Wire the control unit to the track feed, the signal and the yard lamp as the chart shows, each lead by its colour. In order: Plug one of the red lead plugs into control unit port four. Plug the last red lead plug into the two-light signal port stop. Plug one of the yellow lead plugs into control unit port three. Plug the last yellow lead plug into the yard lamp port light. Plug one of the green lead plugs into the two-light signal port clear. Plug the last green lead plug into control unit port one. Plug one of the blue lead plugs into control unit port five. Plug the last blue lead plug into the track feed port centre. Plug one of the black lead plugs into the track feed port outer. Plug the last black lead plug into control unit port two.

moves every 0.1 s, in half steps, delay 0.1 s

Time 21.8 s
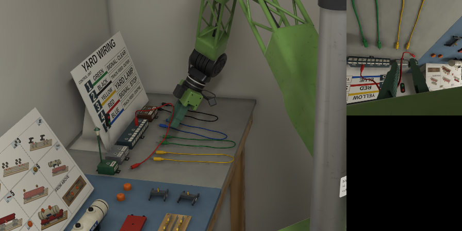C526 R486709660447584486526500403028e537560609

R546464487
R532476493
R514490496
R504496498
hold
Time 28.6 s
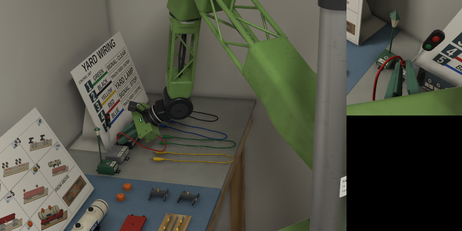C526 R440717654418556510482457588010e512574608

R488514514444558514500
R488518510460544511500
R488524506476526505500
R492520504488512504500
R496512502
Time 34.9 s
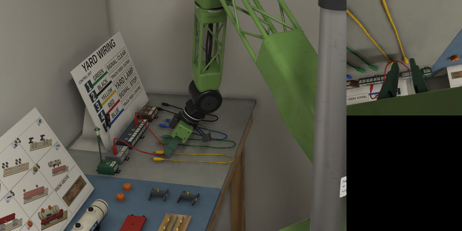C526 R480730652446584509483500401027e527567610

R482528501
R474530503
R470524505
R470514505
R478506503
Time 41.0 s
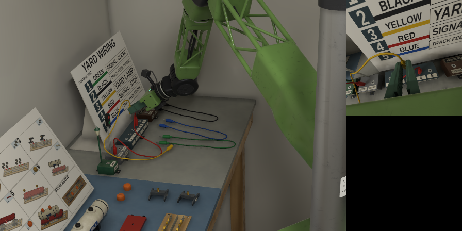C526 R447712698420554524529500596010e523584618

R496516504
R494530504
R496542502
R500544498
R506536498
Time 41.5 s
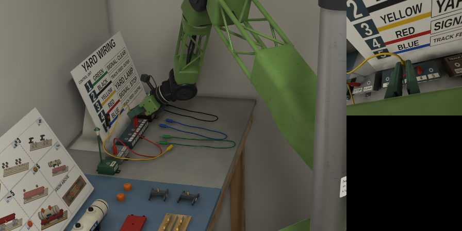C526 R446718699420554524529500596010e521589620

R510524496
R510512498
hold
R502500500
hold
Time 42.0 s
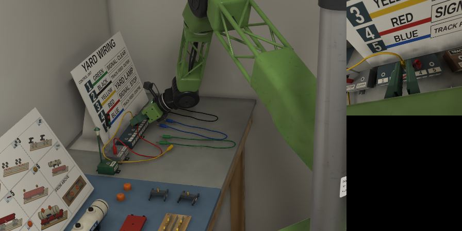C526 R448723698420554524529500596010e522593622

hold
hold
hold
hold
hold
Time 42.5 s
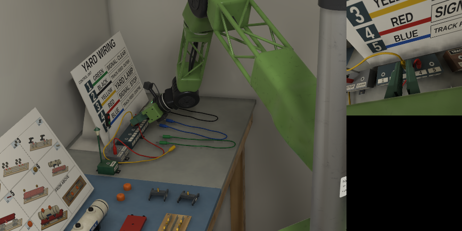C526 R448723698420554524529500596010e522593622

hold
R498504498500498500500
R498508498
R498512500
R500512500
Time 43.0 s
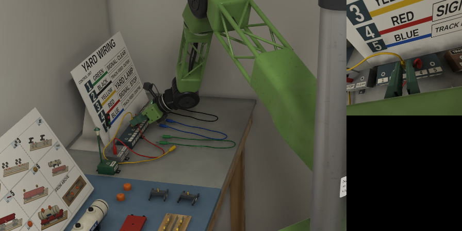C526 R448724698419554524528500596010e522593622

R500516500
R500520500
R500524500498500500500
R500522498
R500522498
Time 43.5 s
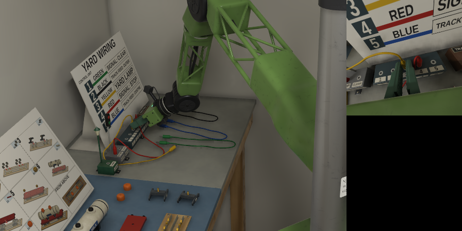C526 R448726698419554524528500596010e522596623

hold
R500506500
R500500500
hold
R500498498
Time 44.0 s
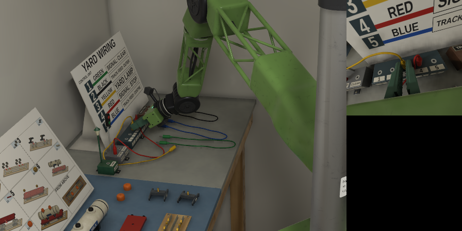C526 R448728698419554523528501596010e522597623

hold
hold
R500500500500500500511
hold
R506498498
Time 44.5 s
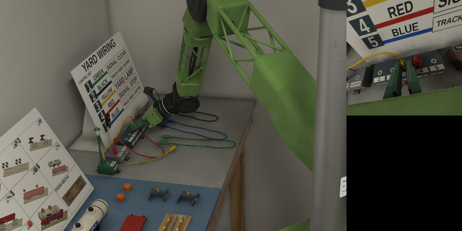C526 R448727698419554524528500596018e521596623

R514494494500500500503
R532480491
R546468485
R553464482504496492500
R549468475511494482500
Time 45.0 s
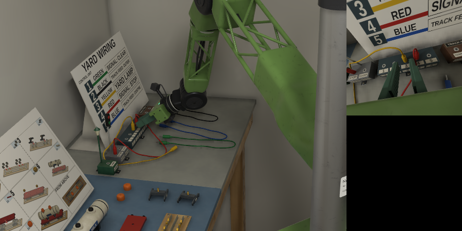C526 R456722695420555524528500596024e526591622

R537476467521488467500
R527480463529482451500
R521482461534478443500
R521484461534476441500
R521484461530472439500
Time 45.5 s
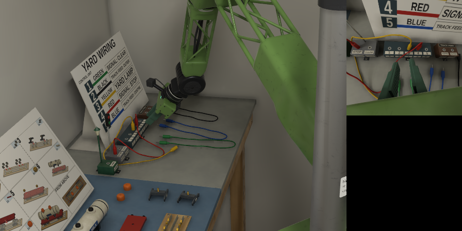C526 R464716686441575529508469595024e525572613

R521486461528470439500
R523496459526468439500
R521508459524468439500
R519518463520468441500
R519522467516470446500
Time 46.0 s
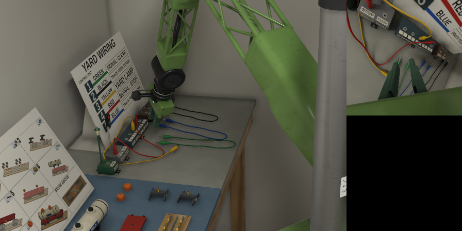C526 R470715676477590537460456581024e514560599

R521524465512470446500
R521528461510468440500
R519530461508464436500
R519528463506464436500
R517524468504470446500
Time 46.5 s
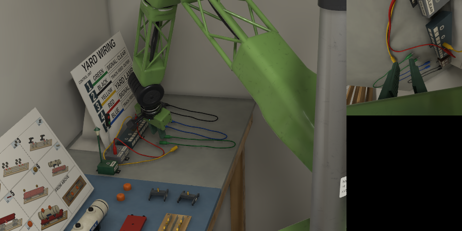C526 R476722666512589544421482558024e500562593

R511514480501482466500
R506506490501492482500
hold
hold
hold
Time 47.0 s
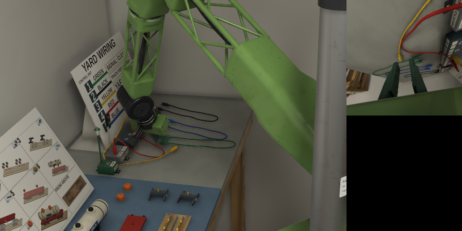C526 R478725663526584548412500548024e492567591

hold
R508510504500506500500
R520522513500512500497
R533536523500520498500
R541544529502522498495
R533546527502514500500
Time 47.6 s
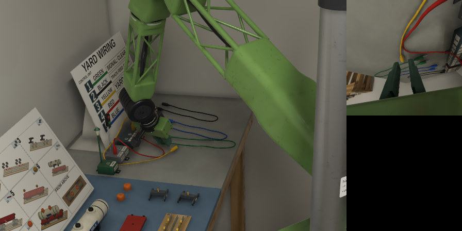C526 R482729665530584545417500555021e492571595

R519538523
R510524512
R506512506500500500500
hold
hold
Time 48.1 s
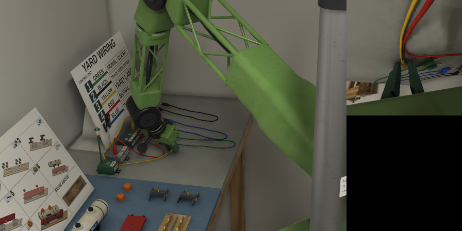C526 R487737670533584544420500560018e494579601

R498502500500500500482
hold
R500500500
hold
hold
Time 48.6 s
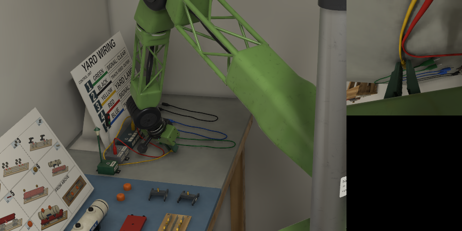C526 R487737670533584544420500560011e494580601

hold
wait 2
R500494500
R498484500
R492464496500504506500
R482448489500508516500
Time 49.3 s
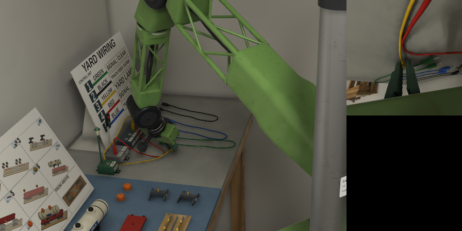C526 R487736670533584544420500560010e494578600

R463444479497516534500
R445448472497522550500
R435452468494528560500
R433452464492530564500
R429450464488528566500
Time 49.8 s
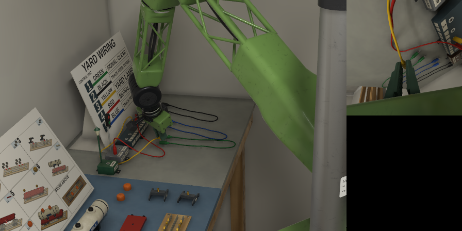C526 R476722664510592539436476573010e500562593

R429454464486528566500
R431466464484530564500
R431484462480530561500
R431504462476528561500
R431516464474528561500
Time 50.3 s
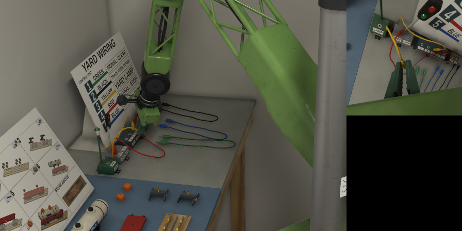C526 R458712655467589531478461589010e507553590

R431522464472528561500
R431522464470526559500
R433524466470524557500
R437526468472522553500
R451528477481516539500
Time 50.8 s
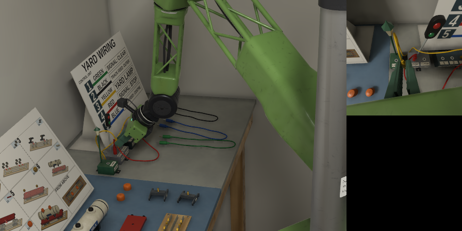C526 R439716646431568524518485597010e503564597

R466530487487510526500
R480524495
R492516500
hold
R500502500
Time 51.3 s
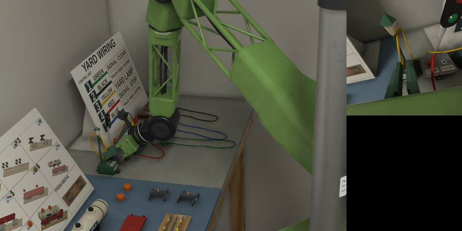C526 R431723642420555524528500596010e498576601

hold
hold
R502504500
R502506500
R500510500
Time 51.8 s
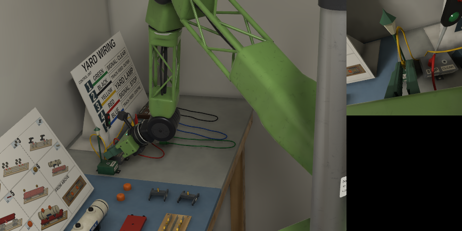C526 R431723642420555524528500596010e498576602

R500512500
R500516500
R500520498500500500500
R500522498
R500522498
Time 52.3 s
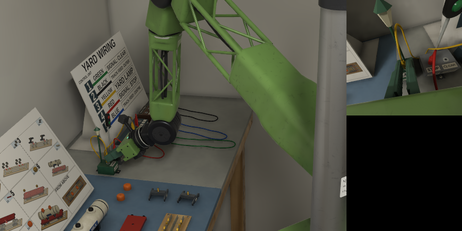C526 R431726642420554524528499596010e497579603

hold
hold
R500506498
R500500498
hold
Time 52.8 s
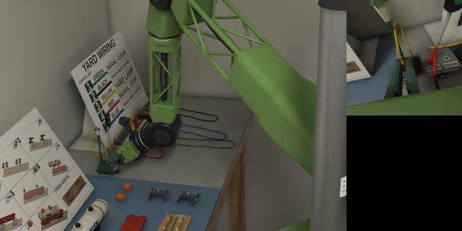C526 R431727642420554524529499596010e497580604

hold
R500500498500500500511
R500500498500500500512
R506498496
R514492496500500500507
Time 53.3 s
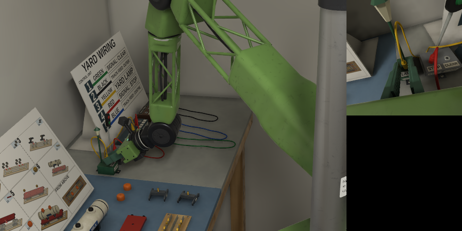C526 R431727642420555524529499596022e497580603

R534478493502498498500
R548466493508492496500
R554462504526478491500
R549470519544462483500
R545474533559450478500
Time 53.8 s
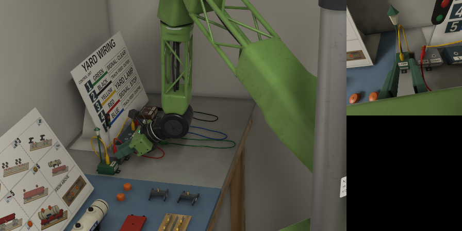C526 R442720642420556523517484597026e504573604

R543476539565444476500
R543476541569442474500
R543476541569440474500
R543474541569440474500
R543480543569438474500
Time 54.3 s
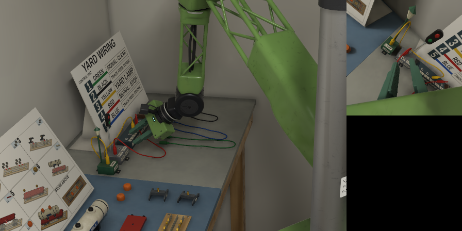C526 R454713652423561517461434564026e517566606

R543488541569438474500
R543502541567438474500
R543522541563436474500
R541536541561434472500
R543540541559434472500
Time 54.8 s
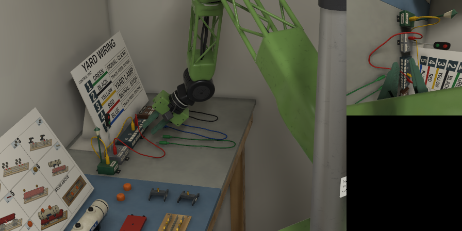C526 R466714664430570514429432484026e527564608

R541540539559432474500
R543542539557430474500
R543542541555430474500
R541538539553432474500
R537536535547438477500
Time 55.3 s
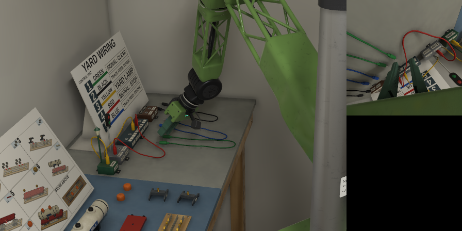C526 R477725675440579512452476416026e531572615

R525524525533456483500
R516514514518476491500
R504506504508490496500
hold
R500500500
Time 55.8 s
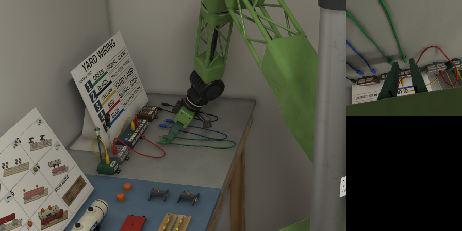C526 R482730679445583512477500403026e533576618

hold
R500502502500500500497
R492510502
R482518503500502500493
R474528505
R472530507500502498500
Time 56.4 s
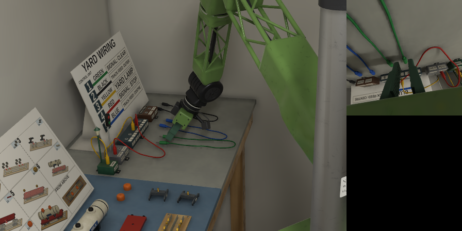C526 R480732680446583513477500403018e531578618

R478524505
R488512502
hold
R500500500
R500500500500500500482
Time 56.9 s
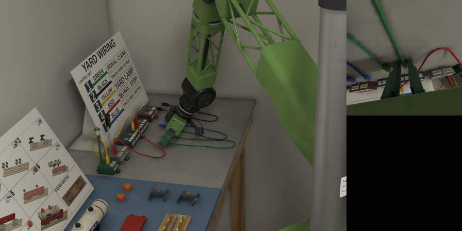C526 R476737681446583513476500403018e528583619

R500500500
hold
hold
hold
hold
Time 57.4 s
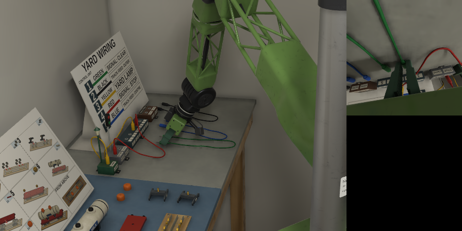C526 R475737681446583513476500403010e528583619

hold
hold
R500494500
R500484500500502502500
R496466498496510504500
R490454496488520506500
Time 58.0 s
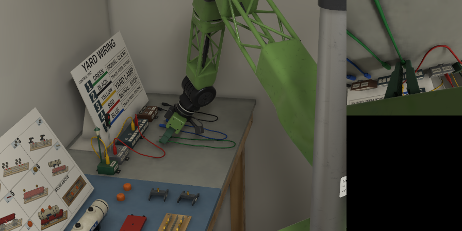C526 R475735681446583514474499403010e528582619

R480452491474538513500
R472460489461556521500
R468466487453566523500
R464468485449568525500
R464468483449566527500
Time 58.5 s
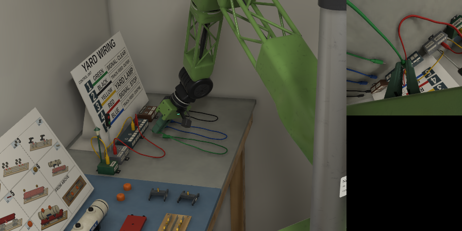C526 R469723678440579514438465430010e527574614

R464468485447566526500
R464468485445566526500
R464470485445564526500
R466476485443564526500
R466484487441562526500
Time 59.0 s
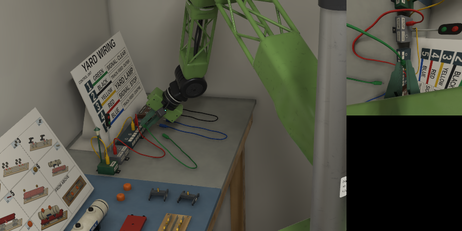C526 R459715674431570517429430502010e524570611

R466496485439562526500
R464506485437560526500
R464512485435560526500
R466512485435558528500
R466512485435558528500
